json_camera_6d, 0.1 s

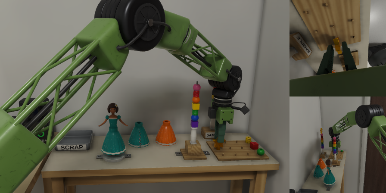R 274 164 1007, -1 96 27, 6 27 -96, 24. Base. Camera 465, 1 -96 -27
{"arm": {"position": [0.274, 0.164, 1.007], "rotation": [0.998, -0.004, 0.061, 0.059, 0.273, -0.960], "gripper": 0.024}, "base": [0.000, 0.000, 0.000]}

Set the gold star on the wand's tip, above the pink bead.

{"arm": {"position": [0.274, 0.178, 1.011], "rotation": [0.998, -0.005, 0.060, 0.059, 0.274, -0.960], "gripper": 0.024}, "base": [0.000, 0.000, 0.000]}
